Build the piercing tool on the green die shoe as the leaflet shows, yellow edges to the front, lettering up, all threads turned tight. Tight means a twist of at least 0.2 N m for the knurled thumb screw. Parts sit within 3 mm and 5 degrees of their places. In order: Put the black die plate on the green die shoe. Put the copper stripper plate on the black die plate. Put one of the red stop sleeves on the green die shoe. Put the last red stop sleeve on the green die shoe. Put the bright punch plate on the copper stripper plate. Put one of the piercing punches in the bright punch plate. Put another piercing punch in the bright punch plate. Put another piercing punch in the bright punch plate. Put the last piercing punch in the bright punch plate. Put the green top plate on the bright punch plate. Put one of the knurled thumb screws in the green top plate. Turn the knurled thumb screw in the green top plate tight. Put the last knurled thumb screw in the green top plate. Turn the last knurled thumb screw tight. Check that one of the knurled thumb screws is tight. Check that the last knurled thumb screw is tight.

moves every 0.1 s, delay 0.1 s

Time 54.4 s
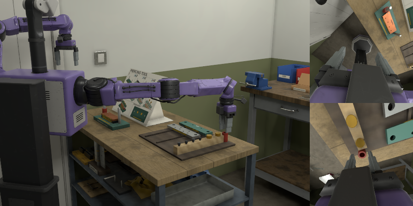C514 R583640642500600500460500592040e514577595 L382569710500600500597500477094e311520666

hold
R501502502500495500500
R502504503500490500500
R502510503500490500500
R502514502500493500500
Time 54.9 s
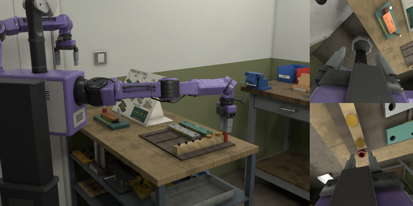C514 R584640643500600500456500590040e514577597 L382569710500600500597500477094e311520666

R501517501
R501517500
R500512499
R500507500
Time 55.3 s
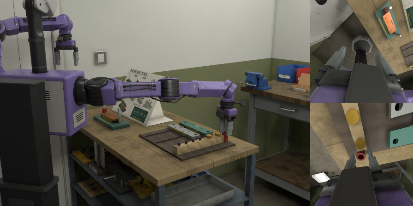C514 R584645643499600500451500587040e514578599 L382569710500600500597500477094e311520666

hold
hold
hold
R500500500500500499460
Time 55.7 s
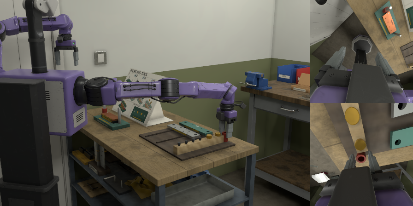C514 R584647643500600500451500587040e514578599 L382569710500600500597500477094e311520666

hold
hold
hold
R500498500
R500487500
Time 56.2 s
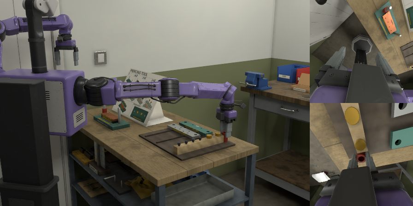C514 R584647643500600500451500587027e514578599 L382569710500600500597500477094e311520666

R499473500
R495451502500501501500
R489434504500503501500
R474429511500508500500
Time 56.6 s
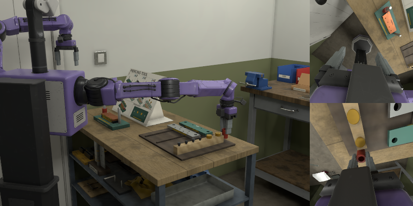C514 R584641643500600500451500587027e514577597 L382569710500600500597500477094e311520666

R459435519499513500500
R443453526499518500500
R433470531499521500500
R426485534500523500500
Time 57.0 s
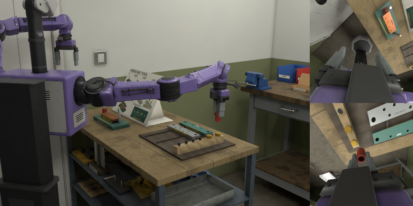C514 R574621648500600500461500592027e514576590 L382569710500600500597500477094e311520666

R423493536500524501500
R421497536500525501500
R420499536500526501500
R420500536500526501500
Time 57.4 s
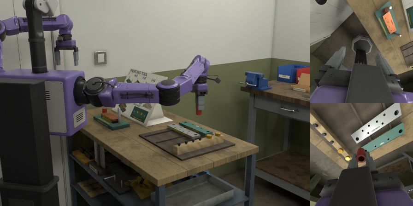C514 R551617659501600500485500599027e513579585 L382569710500600500597500477094e311520666

R420500536500525501500
R420500536500525502500
R420500536500525502500e502486525
R419501536500525501500e501485531
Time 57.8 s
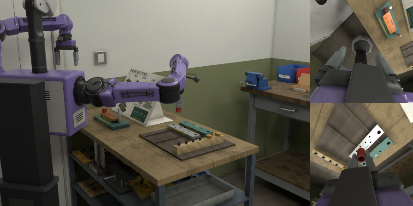C514 R527617670501600500513500599027e514577588 L382569710500600500597500477094e311520666

R419501537500525501500
R419501537500525501500
R419500537500525501500
R420500536500525501500
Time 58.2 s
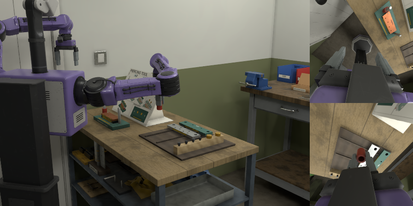C514 R506617680501600500536500593027e514571599 L382569710500600500597500477094e311520666

R420500536500525501500e485475554
R420500536501525501500e480476556
R420500536501525501500e475476557
R422501535501525501500e470476557
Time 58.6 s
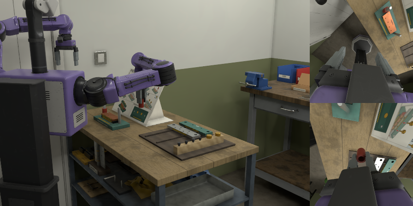C514 R482617691501600500559500581027e509563615 L382569710500600500597500477094e311521666

R427501532500523501500e467478553
R441505526500519501500e471485543
R457508518500513501500
R475508510
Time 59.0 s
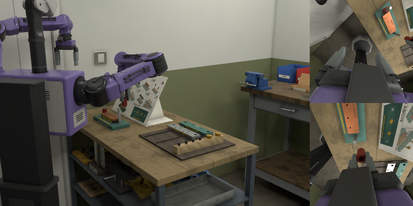C514 R456617703501600500579500561027e500556632 L382569711500600500597500477094e311520666

R488506505501504501500
hold
hold
hold
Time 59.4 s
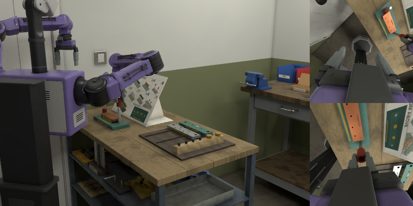C514 R450619706500600500583500556027e497555636 L382569710500600500597500477094e311520666

hold
R499503499
R500508498499500500500
R500513497
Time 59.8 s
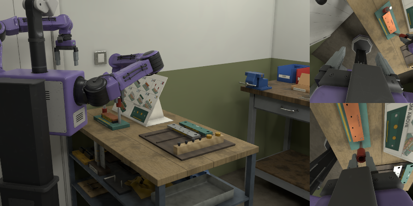C514 R450620706500600500583500555027e497555636 L382569710500600500597500477094e311520666

R500518498
R500527499
R499535500e501515506
R499541500e501518507
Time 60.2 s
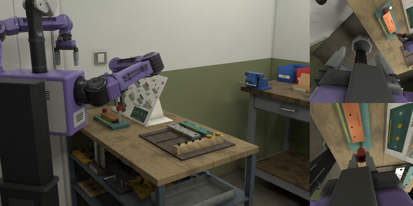C514 R450626705500600499583500555027e497557637 L382569710500600500597500477094e311520666

R499543499e502520506
R499540499e501518506
R499535499e501517505
R499524499
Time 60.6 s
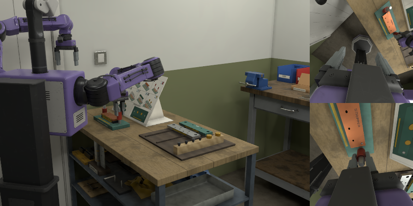C514 R450639705500600499583500555027e497563639 L382569710500600500597500477094e311521666

hold
hold
hold
hold
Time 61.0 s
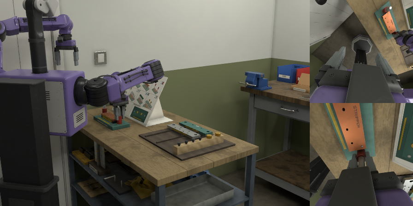C514 R450644705500600500583500555027e497565640 L382569710500600500597500477094e311521666

R500501499500500500535
hold
hold
R500499500
R500493500
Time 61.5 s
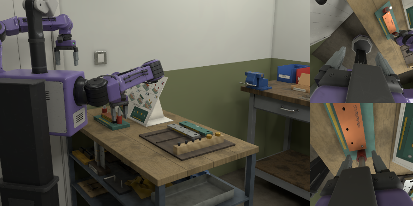C514 R450644705500600500583500555062e497566640 L382569710500600500597500477094e311521666

R500482501
R500467500
R500450500e499479493
R503445498e501479489
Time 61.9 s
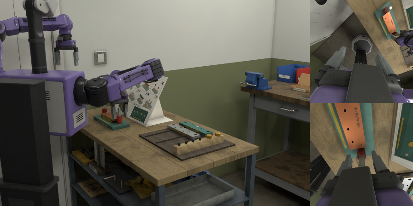C514 R450640705500600500583500555062e497563639 L382569710500600500597500477094e311521666

R510451495
R525467490
R544484483
R560497476e527512458
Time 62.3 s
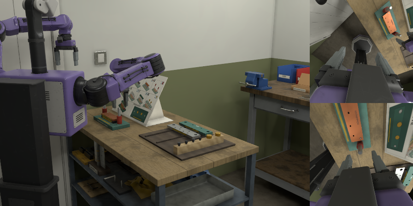C514 R453625704500600500583500555062e499558635 L382569710500600500597500477094e311521666

R572503471e530519449
R577506468499501500500e528523446
R579507467e523523446
R580508467e519526446
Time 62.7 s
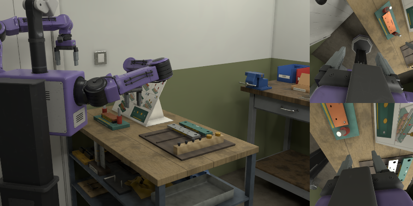C514 R473624696500600500583500555062e508562620 L382569710500600500597500477094e311521666

R580508467e514525449
R581508467
R581508466500501499500
R581509467
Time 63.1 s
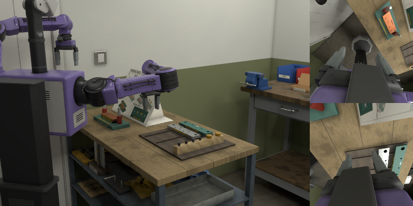C514 R497626687499600500584501555062e513570604 L382569710500600500597500477094e311521666

R581511467
R575520469
R565533473
R549542479
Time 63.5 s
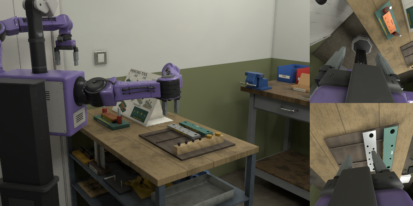C514 R522630677499600500584500554062e514576593 L382569710500600500597500477094e311521666

R531543487
R516534493
R507521497
hold
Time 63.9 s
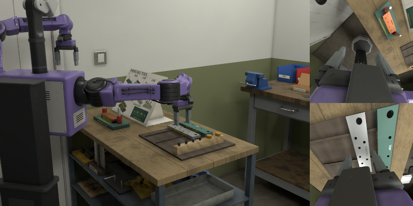C514 R535642672499600500584501554062e514578591 L382569710500600500597500477094e311521666

hold
hold
hold
R499507501
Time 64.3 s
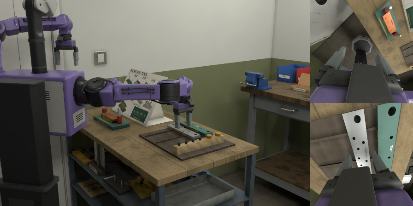C514 R535644671500600500584500554062e514579591 L382569710500600500597500477094e311521666

R499513502
R499519502
R500519501
R500514500
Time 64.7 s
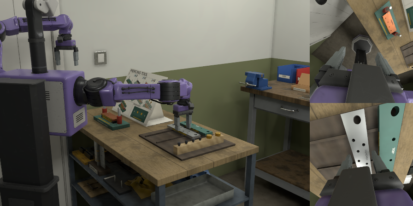C514 R535648672500600500584500554062e514578592 L382569710500600500597500477094e311521666

hold
R500503500
hold
hold
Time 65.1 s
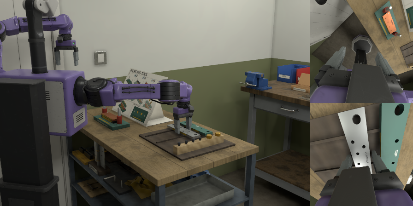C514 R535651672500600500584500554062e514579592 L382569710500600500597500477094e311521666

hold
R500500500500500500460
R500500500500500500460
R500500500500500500460
R500500500500500500490
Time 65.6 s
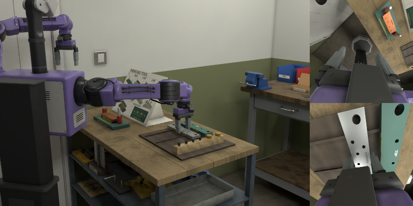C514 R535651672500600500584500554050e514579592 L382569710500600500597500477094e311521666

R500493500500500500490
R500481500500500500490
R498461501
R495437503500500500500
R483423507
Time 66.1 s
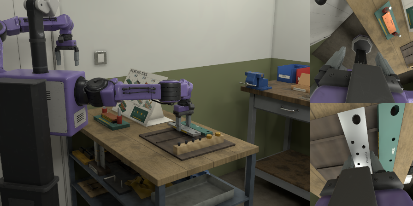C514 R535646672500600499584500554050e514578592 L383569711500600500597500477094e311521666

R467422515
R449436525
R433457533
R423475538e498481532
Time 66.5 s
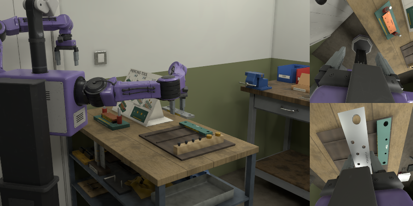C514 R526625676500600499584500554050e514575593 L382569710500600500597500477094e311521666

R418487540
R415492541501499500500
R415494541
R415495542
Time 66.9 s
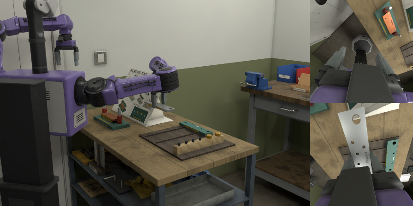C514 R501622689501600499584500554050e513569604 L382569711500600500597500477094e311521666

R415496543501499501500e479478558
R416496543e473480562
R416496544e467483563
R416495545501498500500e460485564
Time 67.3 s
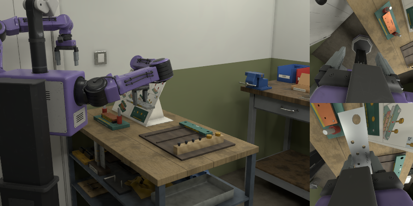C514 R476622702500600499584500554050e507562622 L382569711500600500597500477094e311521666

R416495545
R418496545
R421496543
R432500536e451500545
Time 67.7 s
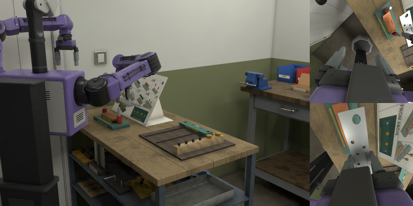C514 R451622716501600499583500555050e494557642 L382569711500600500597500477094e311521666

R450507526e464507532
R469511515501500501500e478509520
Re489506510
hold
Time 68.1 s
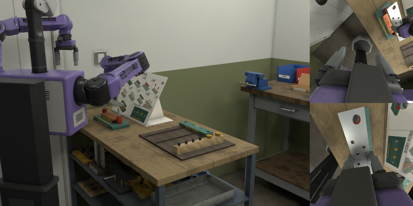C514 R436625724501600499583500555050e480558654 L382569711500600500597500477094e311520666

hold
hold
hold
hold
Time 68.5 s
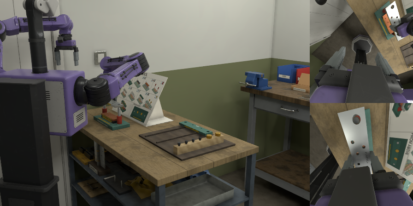C514 R435626725500600500583500555050e479559655 L382569711500600500597500477094e311521666

hold
hold
R500496498
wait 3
R500500498
R499503498500499500500
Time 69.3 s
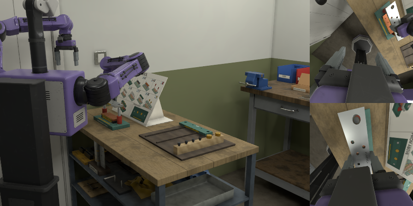C514 R435626725500600500583500555050e480559654 L382569711500600500597500477094e311521666

R499507498
R499509498
R499512499
R500514499
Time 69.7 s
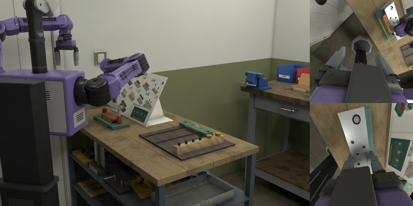C514 R435629725500600500583500556050e480560655 L382569711500600500597500477094e311521666

R500516499
R500517498
R500517498
R499515499
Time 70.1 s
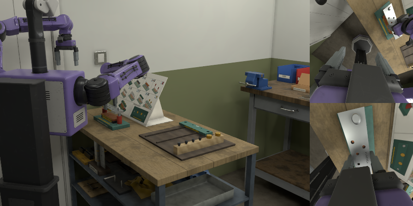C514 R435635725500600500583500556050e480562655 L382569711500600500597500477094e311521666

R499510499
hold
hold
hold
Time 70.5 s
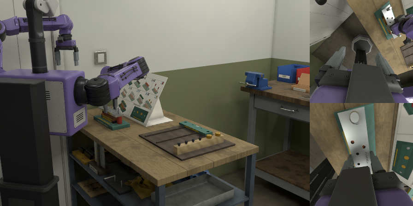C514 R435639725500600500583500556050e479564656 L382569711500600500597500477094e311521666

R500500499500500500510
hold
R500501498
hold
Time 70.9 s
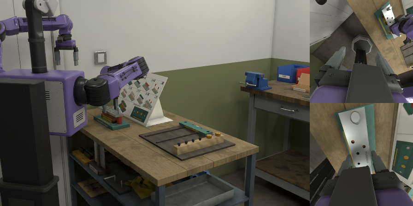C514 R435639725500600500583500556060e479564656 L382569710500600500597500477094e311520666

R500499500
R500488500e502498498
R501474498
R507459490
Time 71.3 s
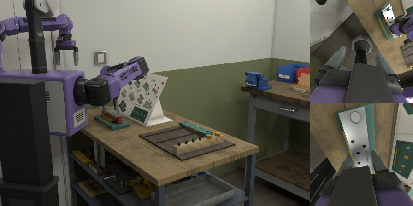C514 R435637724500600500583500556060e480564656 L382569711500600500597500477094e311521666

R516453479
R530462461e536480463
R542477445e549488449
R551491434e556498437
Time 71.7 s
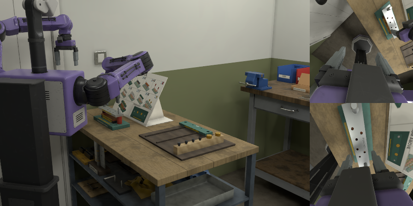C514 R440625717500600501583500556060e485557650 L382569711500600500597500477094e311521666

R555499428e555505429
R556502426e551514423
R556503425
R555504425
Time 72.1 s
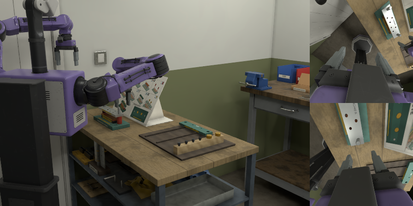C514 R458624696500600501583499556060e502558629 L382569710500600500597500477094e311521666

R555505425
R555505425
R555505425
R555505425
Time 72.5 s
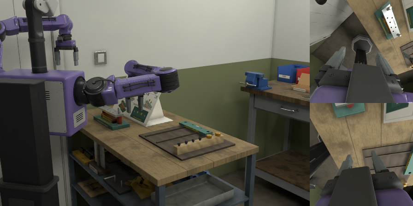C514 R475624673500600501583500556060e513568601 L382569710500600500597500477094e311521666

R555505426
R555505426e469564419
R556505426
R556505425
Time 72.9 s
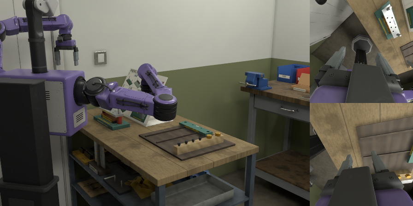C514 R493626651499600502583500556060e509590573 L382569710500600500597500477094e311520666

R557505424498501499500e453523436
R557505424e454507441
R556506424e456497448
R553512428e459495457
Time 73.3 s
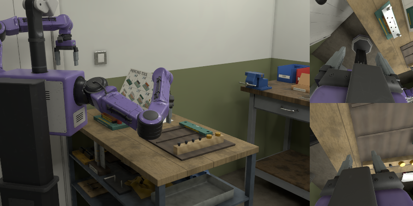C514 R510627628499600502583500556060e495601552 L382569710500600500597500477094e311520666

R548519436e463502468
R534527453e471510481
R521531471e479513490
R510525486
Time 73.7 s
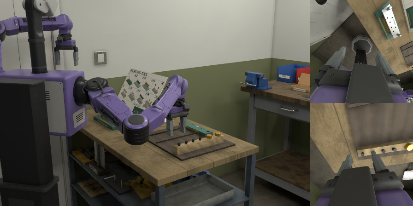C514 R523632611499600501583500556060e484602541 L382568710500600500597500477094e311521666

R504515494
hold
hold
hold
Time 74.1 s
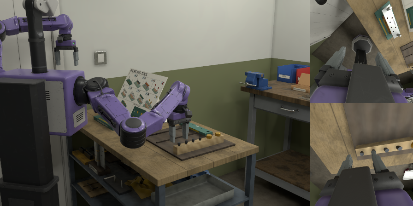C514 R526638608500600500583500556060e480604540 L382569710500600500597500477094e311520666

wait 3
R500500500
hold
hold
R501506501500500500466
R501511502e500501500
R501515502e499501499
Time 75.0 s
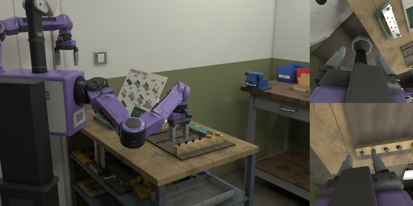C514 R526638608500600500583500556058e480604540 L382569710500600500597500477094e311520666

R500516501e498499498
R500511500
hold
hold
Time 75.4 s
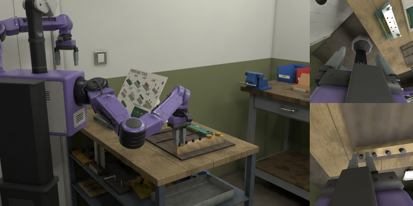C514 R526643608500600500583500556026e480605540 L382569710500600500597500477094e311521666

hold
hold
R500500500500500499474
hold
hold
